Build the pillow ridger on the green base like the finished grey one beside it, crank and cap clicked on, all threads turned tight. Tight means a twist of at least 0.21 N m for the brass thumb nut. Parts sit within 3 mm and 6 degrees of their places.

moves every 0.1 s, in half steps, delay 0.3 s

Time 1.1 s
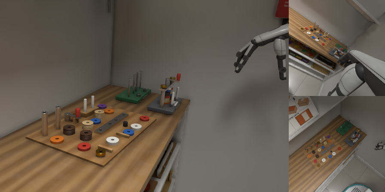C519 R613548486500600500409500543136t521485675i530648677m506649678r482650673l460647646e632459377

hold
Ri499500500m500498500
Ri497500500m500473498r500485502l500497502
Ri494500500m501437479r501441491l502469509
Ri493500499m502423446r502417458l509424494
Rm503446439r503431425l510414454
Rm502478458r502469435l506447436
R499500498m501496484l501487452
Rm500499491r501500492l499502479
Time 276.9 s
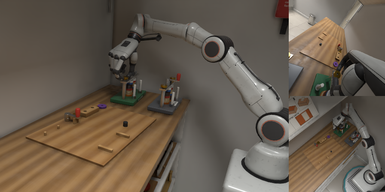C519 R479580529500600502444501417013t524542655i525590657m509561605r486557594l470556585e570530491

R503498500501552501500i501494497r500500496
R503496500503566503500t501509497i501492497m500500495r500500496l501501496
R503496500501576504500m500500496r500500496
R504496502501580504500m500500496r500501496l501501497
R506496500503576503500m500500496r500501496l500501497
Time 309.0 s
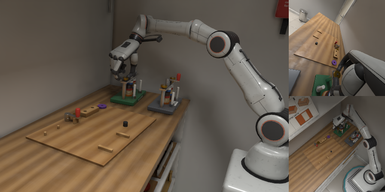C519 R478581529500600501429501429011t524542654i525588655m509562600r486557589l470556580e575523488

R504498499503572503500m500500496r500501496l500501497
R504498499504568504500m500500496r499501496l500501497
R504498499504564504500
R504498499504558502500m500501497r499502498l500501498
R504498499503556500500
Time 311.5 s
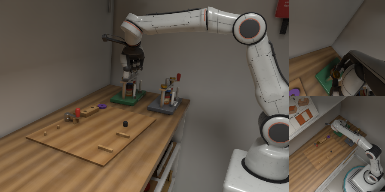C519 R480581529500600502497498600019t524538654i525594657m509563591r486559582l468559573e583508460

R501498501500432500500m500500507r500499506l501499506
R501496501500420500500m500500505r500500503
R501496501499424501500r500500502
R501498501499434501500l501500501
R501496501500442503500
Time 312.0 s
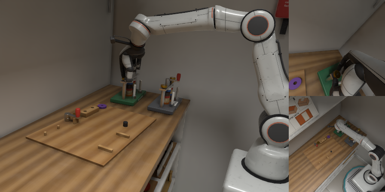C519 R480581529501600502462499592018t524539655i524594657m509562604r486557592l469556583e590505459

R501496501500448503500
R501496501499450501500
R501496501497452503500
R500496500497452503500
R500496500499448501500
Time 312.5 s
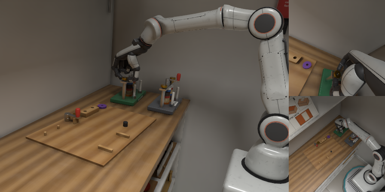C519 R479581530502600502414500552018t524539655i524594657m509562605r486557594l470556584e597503462

R500498500499444501500
R500498500499442501500
R501498499497436500500
R501498499497432500500
R500498500497426500500
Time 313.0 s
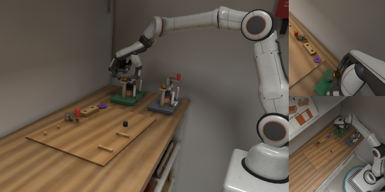C519 R479581530500600503400500503018t524539655i524594657m509562605r486557594l470556584e593506469

R500498497496424498500t500505500i501494500
R500498497497424497500
R501498499497436497500i501494499
R500500497496460498500t500498500i501494500
R500500497496486498500t500500499i501496498
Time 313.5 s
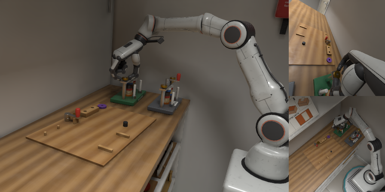C519 R479581529499600503417501445014t524541655i525591657m509562605r486557594l470556584e583515481

R503498497497500497500t500504498i501495497m500500496r500500496l500501497
R503500500499518499500t500509497i501493496l501500496
R503498500500546500500m500500495r500500496l501501496
R506496500501566501500t501509497i501492497m500500495r500500496l501501496
R506498500501574501500r500500496
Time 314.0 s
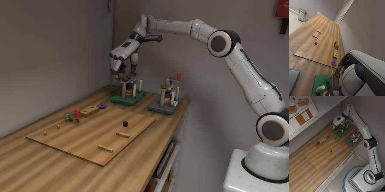C519 R478581529500600502431501427012t524541654i525588656m509562603r486557591l470556582e575524488

R504498502501578504500m500500496r500501496l500501497
R504496502504574504500m500500496r500501496l500501497
R504496499503570503500
R504498499503564503500m500500496r500501496l500501497
R504498499503560503500m500500496l500501497
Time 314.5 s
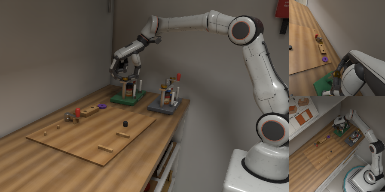C519 R479581530501600500402501482011t524543654i525588656m509562596r486558585l470558577e587511476

R504496499504554502500
R504498499504550502500m500502498r499502498
R504498499503548500500
R504496499503550500500
R504498499503552500500
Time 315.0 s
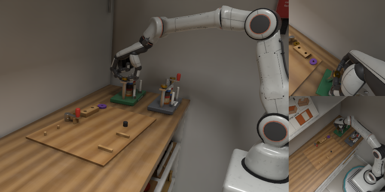C519 R479581530500600500408500539011t524543654i525588656m509562590r486559581l469559573e596504464

R504498499503554500500
R504498499503558500500
R504496499503566500500
R504496499501578499500
R504496499501584499500t501506498i501493497r500501499
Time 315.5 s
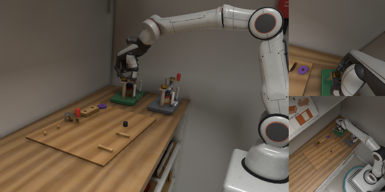C519 R480581530499600501438499578012t524543654i525588656m509564589r486560580l469559572e596503460

R503496497501562499500t500502499i500497499
R503496500501528499500t500500499i500501500r500499500
R503498500501508499500t500499500i500501500r500499500
Rt500499500i500502500
R503498500499500499500t500498500i500503500
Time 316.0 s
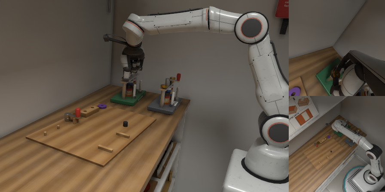C519 R480581529499600501495498600013t524542654i525588657m509564589r486561579l469559572e585507460

Rt500497500i500504500
Rt500497500
Rt500499500i500503500m500499503r500499502l500499502
R501498499500498500500t500501500m500499508r500499505l500498505
R501498499500494500500i499501499m500499508
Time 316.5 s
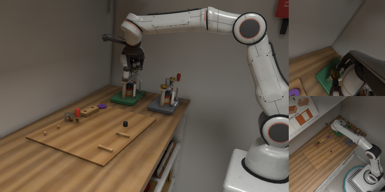C519 R480581530500600502497498600018t524539654i525592657m509564589r486559580l469559572e584508460

R503498500500478500500m500500509r500499509l501498507
R501498501500444500500m500499507l501500505
R501498501500422500500m500499506r500499506l500500504
R501498501500422500500r500500503l500500502
R501496501499430501500m500500502r500500503l500500502
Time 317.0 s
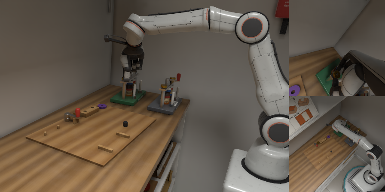C519 R480581529501600501483499599018t524539654i524594656m509563600r486558588l469556580e585507460

R501496501499438501500l501500502
R501496501500444503500l501499502
R501496501498450504500
R501496501497452503500
R501496501499450501500
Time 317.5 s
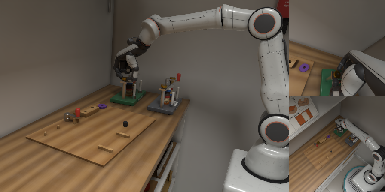C519 R479581530502600502425500566018t524539654i524595656m509562605r486557594l469556584e596503460

R500498500499448501500
R500496500499448501500
R501498499499444501500
R501498499497438500500
R500498500497432500500
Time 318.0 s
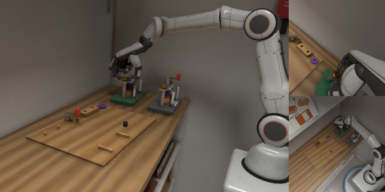C519 R479581530501600503402500518018t524539654i524595656m509562605r486557594l470555585e595505466

R499498499497426500500
R501498499496422498500t500503500i500497500
R501498499496424498500t500505500i500496500
R501498499496428498500i500496500
R500498497496450498500t500498500i501495500
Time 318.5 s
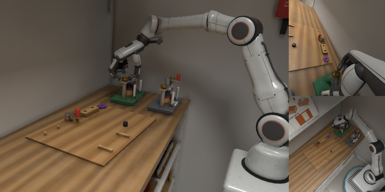C519 R479581529500600503408501461018t524539654i524595656m509562605r486557594l470555585e587511476

R500500497497476497500
R500500497499494499500t499499500i500499500
R501500499499510499500t500504499i500497498m500500498r500500498l500500498
R503498500499534499500t501508498i501495497m500499495r500500496l501500496
R503498500500558500500t501508497i501494497r500500496
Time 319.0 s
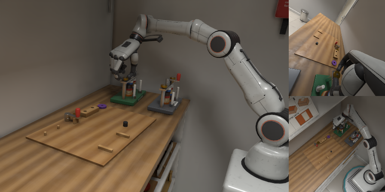C519 R478581529499600502435501424014t524540654i525589657m509562605r486557594l470555585e574525488

R506496500501572501500t501508498i501493498m500500495r500500496l501501496
R504496499501576504500m500500495r500500496l501501496
R503496500502576506500r500500496
R506496500503572503500m500500496r499501496l500501497
R504496499504566502500m500500496r499501496l500501497
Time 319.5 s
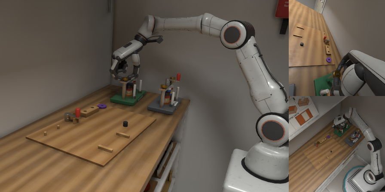C519 R479581530501600501408502461011t524543654i525588656m509561599r486557589l470556580e583515481

R504498499504560502500
R504498499504558502500t502507497m500501496r500501496l500501497
R504498499504554502500
R504498499504550502500
R504498499503548500500m500502499r499502498l500501499
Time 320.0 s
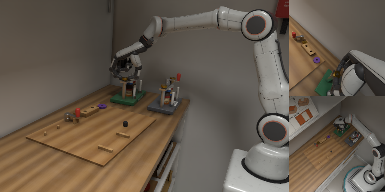C519 R479581530501600500403500524011t524543654i525588656m509561592r486558583l470558575e595505467

R504496499503548500500
R504496499503552500500
R504498499503556500500
R504498499503562500500
R504496499501574499500
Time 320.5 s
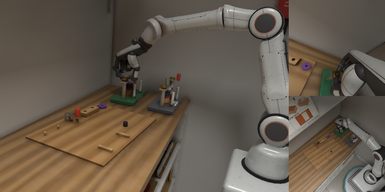C519 R480581530500600501429499571012t524543654i525588656m509564589r485560580l469559572e597503460

R504496499501584499500
R501496499503574500500t501504499i501496499
R501496499501546499500t500501500i500499500
R503496500500518497500t500499500i500501500
R503498500500504497500t500499499i499502499
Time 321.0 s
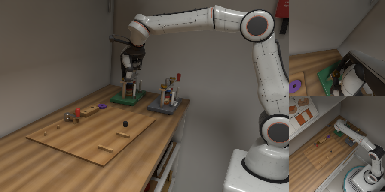C519 R480581529499600501483499599012t524543654i525588656m509564589r485560580l469559572e589506459

Rt500498499i499503499
Rt500498500i500503500
Rt500498500
R503498500500498500500t500499500i500502500m500499504r500499502l500499502
R503498500500494500500m500498509r501496505l500500505
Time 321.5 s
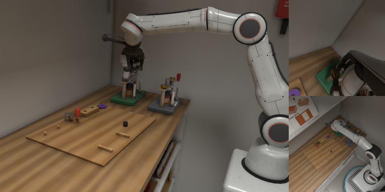C519 R480581529500600502497498600017t524540654i524592656m509564589r485560580l469559572e584508460

R501498501500476500500m500497511r500498508l501498505
R501498501500444500500t500501501m500499510r500499506l501497508
R503498500499422499500m500500506r500500504
R503496500499422501500m500501504r500500503l500500502
R501496501500430503500r500500503l501500502
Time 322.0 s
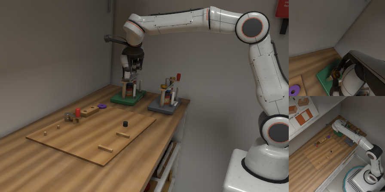C519 R480581530501600502482498598017t524538654i524594656m509561600r486557586l469558577e586507460

R501496501500440503500r500500503l501500502
R501496501499446501500r500500503
R501496501499450501500r500500503l501499502
R500496500499450501500
R500498500497450503500
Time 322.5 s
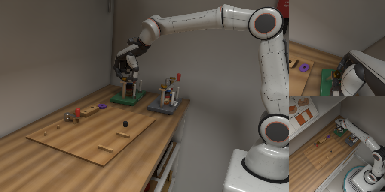C519 R480581530501600502425500566017t524539655i524594656m509562605r486557592l470556583e596503460

R501498501497448503500
R501498501499446501500
R500496500499444501500
R499496499499438501500
R500498500497436500500
